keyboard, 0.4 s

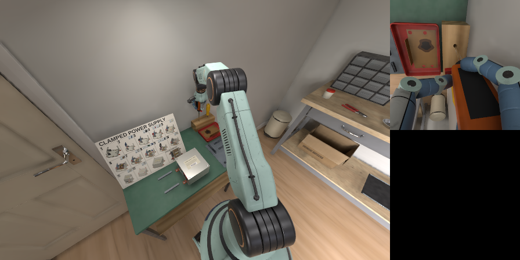R 43 557 739, 5 98 19, -12 -18 98, 31, tips 0 -9 142, 33 -2 143, -11 26 145. Base. Camera 769, 0 73 68, 100 0 0

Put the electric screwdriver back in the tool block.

> f14 w1 x15 middle 0 1 0
